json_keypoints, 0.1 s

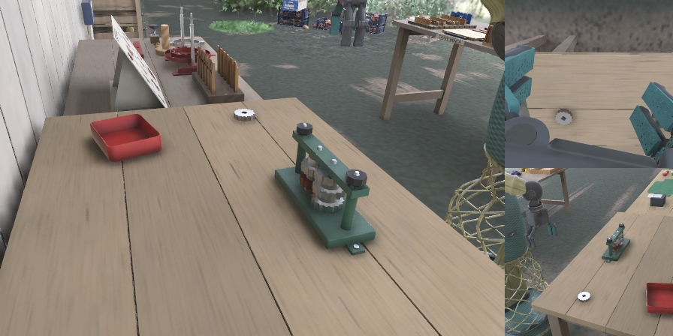R 628 -70 218, 1 0 -100, 0 100 0, 112. Base. Camera 907 911 418, -6 -86 -50, -100 4 4
{"arm": {"points": [627.1, -69.9, 338.1, 627.8, -135.8, 218.1, 627.8, -3.9, 218.1]}, "base": [0.0, 0.0, 0.000]}

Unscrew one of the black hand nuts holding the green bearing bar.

{"arm": {"points": [632.1, -70.3, 335.0, 632.1, -136.2, 215.0, 632.1, -4.2, 215.0]}, "base": [35.7, 0.0, 0.001]}
